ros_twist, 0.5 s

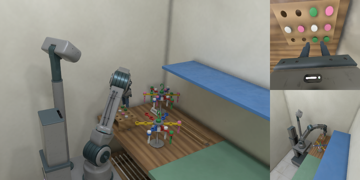R 413 400 123, 11 1 -99, -10 100 0, 35. Base. Camera -287 -1035 934, 43 81 -40, 89 -46 3

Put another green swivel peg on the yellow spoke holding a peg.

twist: {linear: {x: 0.000, y: 0.002, z: -0.011}, angular: {x: 0.00, y: 0.00, z: 0.00}}
gripper: {position: 0.035}
cmd_vel: {linear: {x: 0.000, y: 0.000}, angular: {z: 0.000}}
